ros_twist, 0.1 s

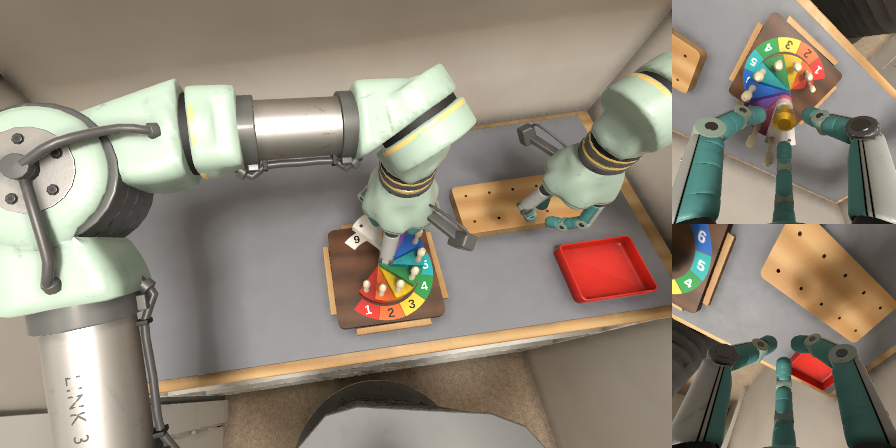R 512 -214 169, 0 0 -100, 26 -97 0, 18, tips 0 -17 147, 15 9 147, -15 8 146. L 455 31 207, -1 0 -100, -97 23 1, 44, tips 0 30 146, 26 -16 147, -26 -15 146. Base. Camera 241 81 683, 43 7 -90, 5 -100 -5

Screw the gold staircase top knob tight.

right_twist: {linear: {x: 0.000, y: 0.000, z: 0.000}, angular: {x: 0.00, y: 0.00, z: 0.00}}
right_gripper: {position: 0.019}
right_thumb: {thumb_x: 0.000, thumb_y: 0.000, thumb_z: 0.000}
right_index: {index_x: 0.000, index_y: 0.000, index_z: 0.000}
right_middle: {middle_x: 0.000, middle_y: 0.000, middle_z: 0.000}
left_twist: {linear: {x: -0.003, y: 0.003, z: 0.141}, angular: {x: 0.00, y: 0.00, z: 0.00}}
left_gripper: {position: 0.044}
left_thumb: {thumb_x: 0.000, thumb_y: 0.000, thumb_z: 0.000}
left_index: {index_x: 0.000, index_y: 0.000, index_z: 0.000}
left_middle: {middle_x: 0.000, middle_y: 0.000, middle_z: 0.000}
cmd_vel: {linear: {x: 0.000, y: 0.000}, angular: {z: 0.00}}
